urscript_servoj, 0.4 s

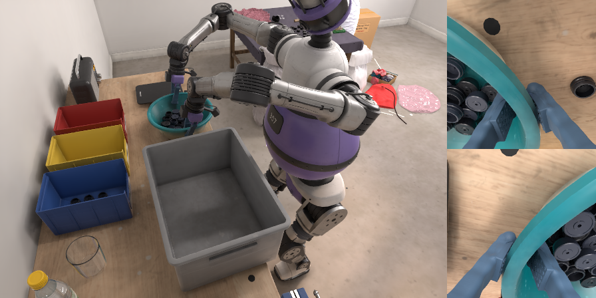R joints 98 63 -104 108 -92 67 -139, 503 -307 941, 23 15 -96, -8 99 14, 14. L joints 114 -3 -121 89 -78 52 -88, 487 -72 943, 25 -13 -96, -7 99 -15, 13. Torso joints 230. Camera 589 814 1667, -19 -71 -68, -96 27 -1
servoj([1.7147, 1.1039, -1.8236, 1.8876, -1.6033, 1.1607, -2.4199]) # right
rq_move(221) # right
servoj([1.9877, -0.0445, -2.1185, 1.5548, -1.3593, 0.8989, -1.5436]) # left
rq_move(221) # left
set_torso([0.230])

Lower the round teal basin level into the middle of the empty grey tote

servoj([1.8080, 1.0979, -1.8384, 1.8938, -1.5563, 1.2227, -2.4070]) # right
rq_move(255) # right
servoj([2.0336, -0.0427, -2.0756, 1.5406, -1.3041, 0.9770, -1.5820]) # left
rq_move(255) # left
set_torso([0.229])
